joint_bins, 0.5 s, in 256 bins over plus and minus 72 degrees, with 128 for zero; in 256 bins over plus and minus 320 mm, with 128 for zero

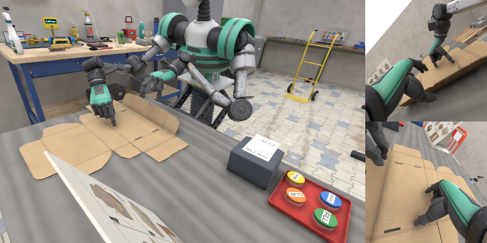R joints 55 11 -35 72 63 -80 -27, 565 5 17, -17 11 -98, 46 89 2, 59, tips 16 -7 125, 18 90 128, 6 44 74, -10 40 66, -21 39 59. L joints 27 28 -55 142 -23 -97 55, 414 54 90, 44 2 -90, -90 -3 -44, 72, tips 15 -3 125, 23 -89 126, 6 -91 125, -10 -40 66, -21 -39 60. Torso joints 237. Base. Camera 871 670 409, -64 -59 -49, -70 71 7

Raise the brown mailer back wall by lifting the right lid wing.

129 130 142 113 140 132 158 191 128 127 128 127 133 127 128 128 128 128 128 128 128 128 128 125 131 125 130 123 131 131 79 128 122 128 128 136 128 128 136 128 128 128 128 128 128 128 128 128 128 128
